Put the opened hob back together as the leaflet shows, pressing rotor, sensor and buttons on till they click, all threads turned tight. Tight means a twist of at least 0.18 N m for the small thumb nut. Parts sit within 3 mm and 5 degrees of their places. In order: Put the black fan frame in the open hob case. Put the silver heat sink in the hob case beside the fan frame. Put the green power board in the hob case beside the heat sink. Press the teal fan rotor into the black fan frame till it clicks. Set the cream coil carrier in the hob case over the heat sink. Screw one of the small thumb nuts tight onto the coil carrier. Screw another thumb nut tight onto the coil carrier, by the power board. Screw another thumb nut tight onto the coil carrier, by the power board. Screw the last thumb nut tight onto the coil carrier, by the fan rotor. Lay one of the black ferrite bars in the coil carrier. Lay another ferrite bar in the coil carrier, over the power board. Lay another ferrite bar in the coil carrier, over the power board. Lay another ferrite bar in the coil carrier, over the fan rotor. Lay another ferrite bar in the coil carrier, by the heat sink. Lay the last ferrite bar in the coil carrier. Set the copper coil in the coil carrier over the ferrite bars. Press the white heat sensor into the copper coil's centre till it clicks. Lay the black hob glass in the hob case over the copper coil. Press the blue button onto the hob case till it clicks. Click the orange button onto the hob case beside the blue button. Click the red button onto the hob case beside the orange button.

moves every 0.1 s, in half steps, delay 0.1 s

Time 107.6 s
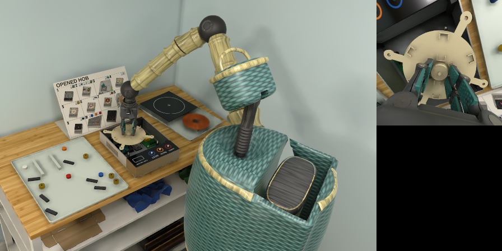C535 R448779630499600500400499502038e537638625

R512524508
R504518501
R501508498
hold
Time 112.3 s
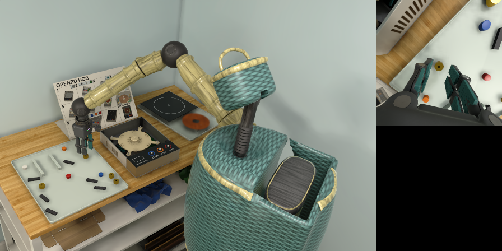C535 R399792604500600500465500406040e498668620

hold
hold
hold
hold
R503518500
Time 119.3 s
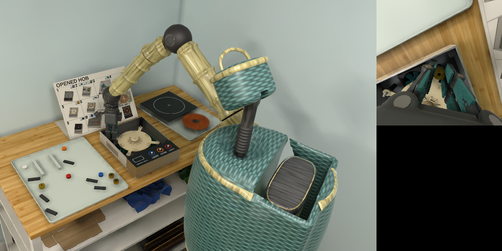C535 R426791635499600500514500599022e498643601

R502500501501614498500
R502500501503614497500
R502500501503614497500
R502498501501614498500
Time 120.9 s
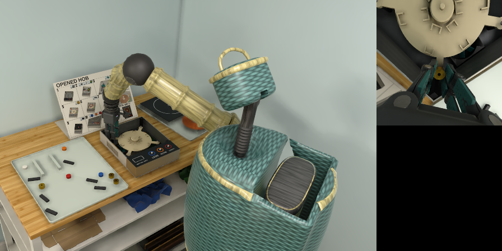C535 R426791635500600500471500404021e466656553

R501498498500550500510e508490512
R501498498500526500509
hold
R498500499
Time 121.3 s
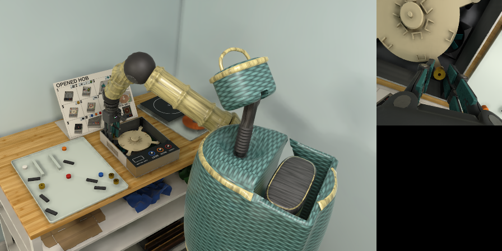C535 R426791635500600500431500427032e467655554

R500500500500490500500
R500500500500468500500
R500498500500442500500
R500498500500416500500
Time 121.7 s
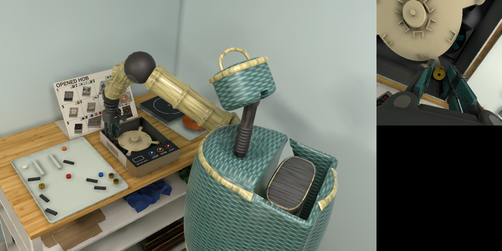C535 R426791635500600500439500421031e468654555

R501500498498396499500
R501500498498388499500
R500498500499388502500
R500500500499390502500
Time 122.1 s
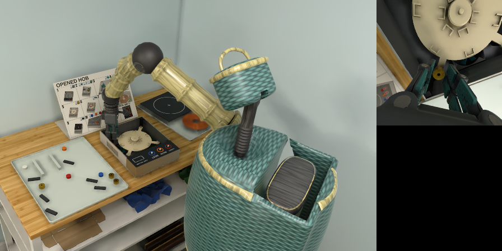C535 R426791635500600500497500400031e474648566

R500500500500390500500
R500498500498390499500
R501498498498390499500e547488568
R501500498500390500500
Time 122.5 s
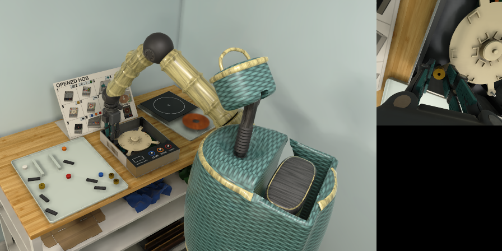C535 R426791635500600500573500432031e483644579

R500500500499388502500
R498500499497390500500
R498500499500390500500
R501500498500390500500
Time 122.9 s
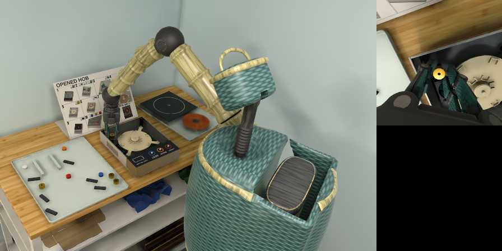C535 R426791635500600500598500521031e493643594

R501498498500390500500
R500500500497390500500
R498500499497388500500
R500500500500390500500e546522563
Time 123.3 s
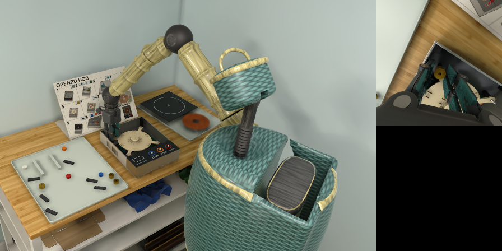C535 R426791635500600500558500581031e502645606

R503500497500388500500
R500500497499388502500
R498500499499390502500
R500500500500392500500
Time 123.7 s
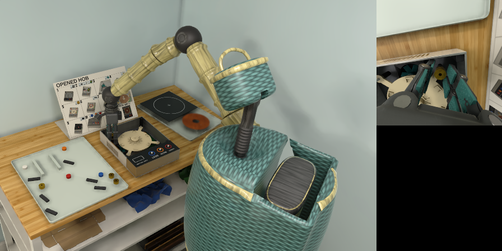C535 R427791635500600500476500597031e512651620

R501500498500390500500
R500500497500388500500
R501500498499388502500e537542547
R500500500497388500500
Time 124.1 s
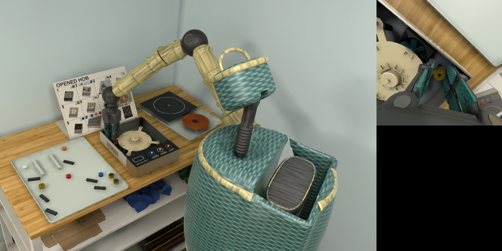C535 R426791635500600501407500538031e519657629

R500500500500390500500
R500500497500394500500e525538532
R498498496500394500500
R500500500499394502500
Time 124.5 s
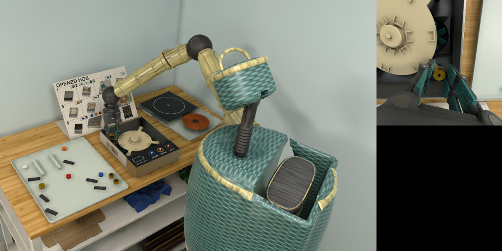C535 R426791635500600500410500456031e526666638

R500500500499398502500
R501500498500418500500e514526517
R500500497500442500488
R500500497500470500500
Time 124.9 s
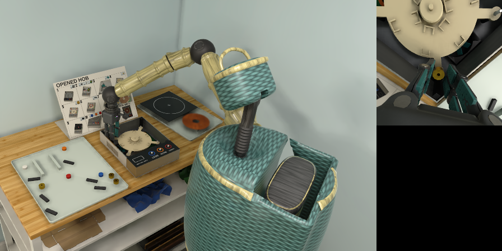C535 R426791635500600500463500407031e530672642

hold
R500500497
hold
R500500497498500499496
hold
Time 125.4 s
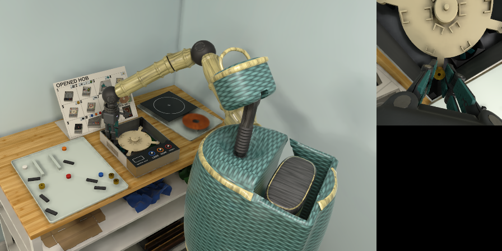C535 R426791635500600500476500403021e531674643

hold
R500500497500524500500
R500500497500552500500
R500500497500578500500e492480488
